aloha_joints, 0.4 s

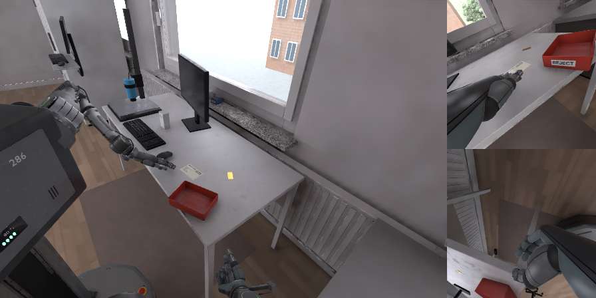R joints 52 -8 25 54 -83 75, 628 155 0, -39 92 0, 0 0 -100, 24, tips 18 35 148, 28 77 149, 8 77 149, -12 48 79, -25 46 71. L joints -62 63 131 -9 -32 97, 174 531 11, 14 -19 -97, -84 -54 -1, 35, tips 66 -124 89, 32 -171 115, 5 -182 121, -21 -172 116, -47 -144 104. Torso joints 722. Camera 620 -275 812, -7 82 -57, 99 11 4
[-1.089, 1.097, 2.287, -0.165, -0.554, 1.700, 0.31, 0.066, -0.124, 0.089, 0.032, -0.171, 0.115, 0.005, -0.182, 0.121, -0.021, -0.172, 0.116, -0.047, -0.144, 0.104, 0.907, -0.145, 0.442, 0.942, -1.453, 1.316, 0.21, 0.018, 0.035, 0.148, 0.028, 0.077, 0.149, 0.008, 0.077, 0.149, -0.012, 0.048, 0.079, -0.025, 0.046, 0.071, 0.722]

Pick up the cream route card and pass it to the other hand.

[-1.078, 1.125, 2.271, -0.153, -0.541, 1.714, 0.31, 0.066, -0.124, 0.089, 0.032, -0.171, 0.115, 0.005, -0.182, 0.121, -0.021, -0.172, 0.117, -0.048, -0.147, 0.101, 0.914, -0.144, 0.429, 0.944, -1.447, 1.311, 0.22, 0.018, 0.035, 0.148, 0.028, 0.077, 0.149, 0.008, 0.077, 0.148, -0.012, 0.048, 0.079, -0.025, 0.047, 0.071, 0.722]
